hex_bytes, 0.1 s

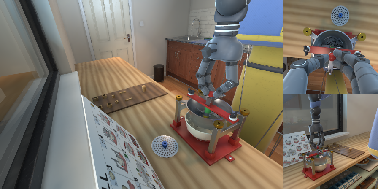R 235 235 415, 0 100 -3, -46 2 89, 9, tips 0 -16 176, 15 16 178, -15 16 178. Base. Camera 455, -3 49 87, 100 6 0

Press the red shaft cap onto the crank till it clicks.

7FE7FF80F800800800FFF800800800800800800800800800800800800
